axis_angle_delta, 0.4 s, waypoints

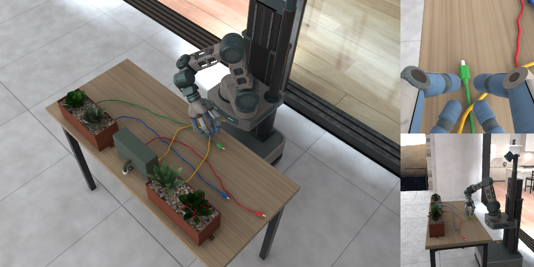R 391 168 65, 4 69 -73, 68 -55 -48, 29, tips 0 -24 157, 24 0 158, 0 24 157, -24 0 157. Camera 1175 915 1415, -43 -45 -78, -72 70 -1

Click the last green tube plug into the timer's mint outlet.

position: -0.3 0.5 -0.4; rotation: -0.49 0.58 0.64 0.6; gripper: 2.9; thumb: 0.0 0.0 0.0; index: 0.1 0.0 0.0; middle: 0.0 0.0 0.0; ring: 0.0 0.0 0.0
